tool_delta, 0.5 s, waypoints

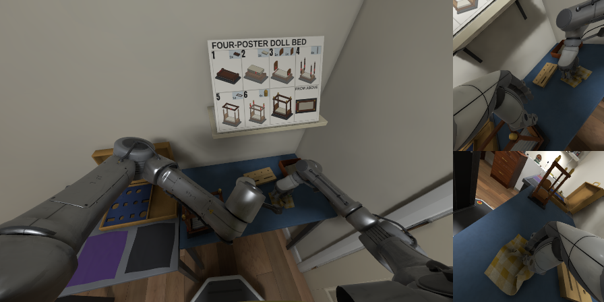R 291 769 411, 0 100 0, -99 0 -16, 0, tips 19 49 130, 25 64 134, 6 62 133, -11 47 60. L 77 551 285, 0 100 0, -13 0 -99, 32, tips 15 -27 134, 25 -75 135, 7 -75 135, -11 -43 72. Base. Head -4 45. Camera 784, 0 71 71, 100 0 0

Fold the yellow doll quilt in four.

R501495503501500500500t500511495i499491497m500493497r500500500 L500499500500500500501t500500500i500501500m500501500r500500500 B500500500
